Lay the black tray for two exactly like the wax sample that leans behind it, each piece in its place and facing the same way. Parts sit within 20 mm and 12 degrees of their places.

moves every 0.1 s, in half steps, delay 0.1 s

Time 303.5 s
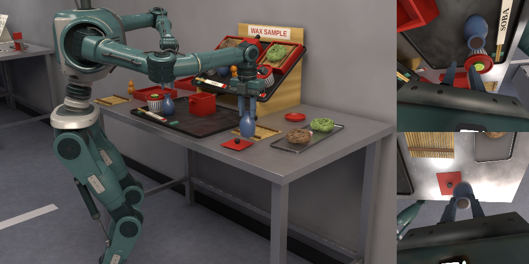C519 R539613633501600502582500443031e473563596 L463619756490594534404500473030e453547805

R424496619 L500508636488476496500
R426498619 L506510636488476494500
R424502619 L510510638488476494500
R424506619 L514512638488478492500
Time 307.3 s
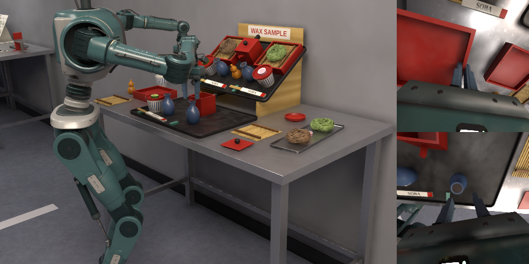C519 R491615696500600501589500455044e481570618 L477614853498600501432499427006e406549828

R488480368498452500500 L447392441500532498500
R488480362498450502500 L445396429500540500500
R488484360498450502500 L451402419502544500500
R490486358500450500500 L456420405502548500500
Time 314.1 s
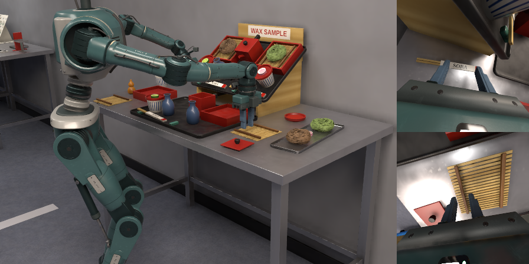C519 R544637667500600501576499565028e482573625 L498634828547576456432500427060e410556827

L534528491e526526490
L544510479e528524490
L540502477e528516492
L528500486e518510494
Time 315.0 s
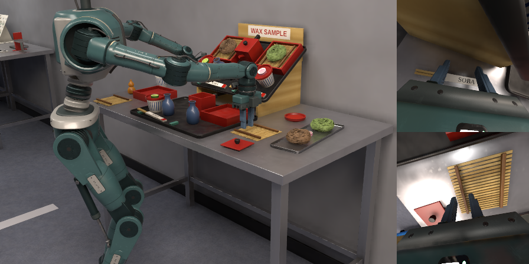C519 R544637667500600501576499565028e482573624 L508639825550575457434501425060e419562824

R502522500500500502500
R502530500
R500530500
R500526500
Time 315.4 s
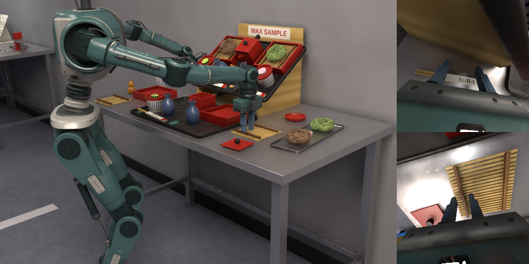C519 R544642667499600501576500565028e481574627 L508639825550575457434501425060e419562824

R500520500500498500472
R500512500
hold
hold
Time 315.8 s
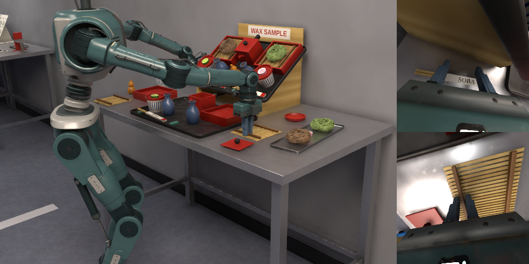C519 R544645667499600502576500565011e481576628 L508639825550575457434501425060e419562824

hold
hold
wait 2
R500474498
R498444500500502500500
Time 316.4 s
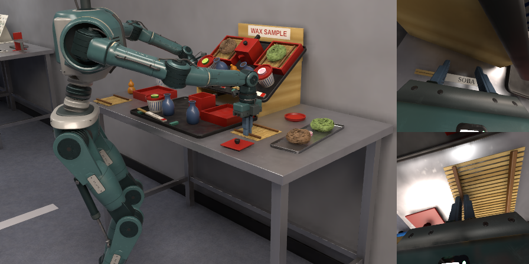C519 R544645667499600501576500565007e481576628 L508639825550575457434501425060e419562824

R490422512500512500500
R474426528500524500500
R455446557500546500500
R439468579500568500500
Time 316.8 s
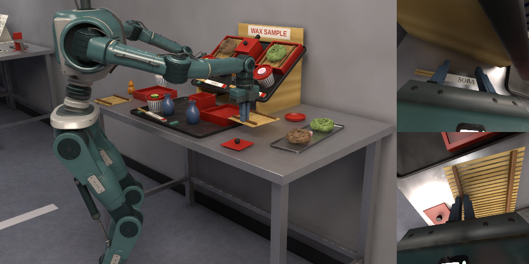C519 R540630670500600501583500556007e482571624 L508639825550575457434501425060e419562824

R434486595500578502500
R440494599500580502500
R450498601500580500500
R458500605500580498500
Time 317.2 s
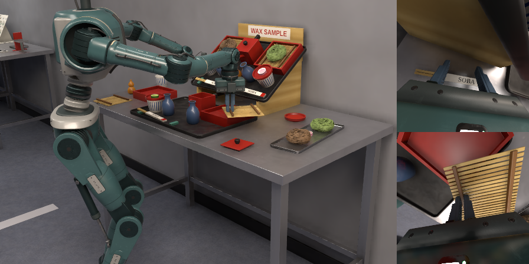C519 R528627690499600501600501504007e482572628 L508639825550575457434501425060e419562824

R464502609502580500500
R472504608502580500500
R480506600500574500500
R487506588500564498500
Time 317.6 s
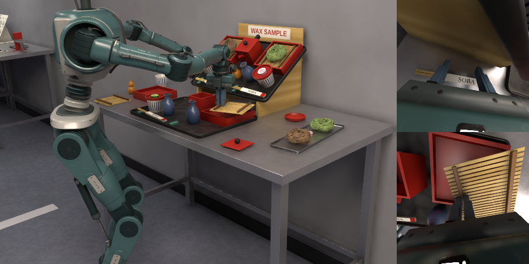C519 R520628715499600501583502444007e481574650 L508639825550575457434501425060e419562824

R493506568500548498500
R499506548502532498500
R500504526502518500500
R500502508
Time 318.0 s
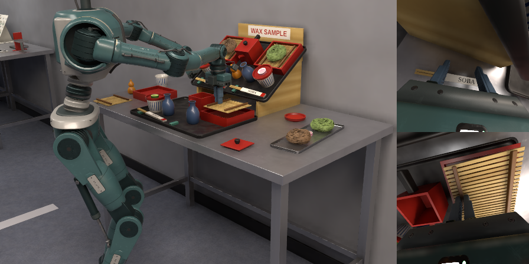C519 R519629725500600502566502425007e479573660 L508639825550575457434501425060e419562824

hold
hold
R500512500498500498500 L500510498
R500524498 L500520496500500502500
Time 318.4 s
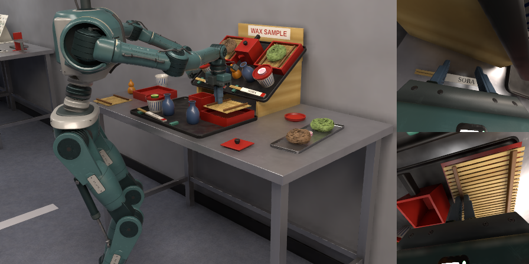C519 R519630725499600502565502424007e478573661 L508639825550575457434501425060e419562824

R500532500 L500526496
R502532498 L500526500
R500528500498500500500 L500522500e502520494
R500522500498500500510 L500518500e502522496
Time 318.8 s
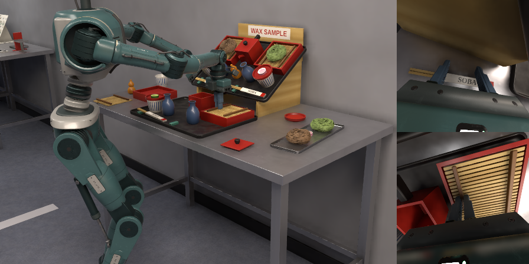C519 R519637725500600501565501424007e477575663 L508645824549576457434500425060e421566823

R498512500
R500506500
hold
R500502500
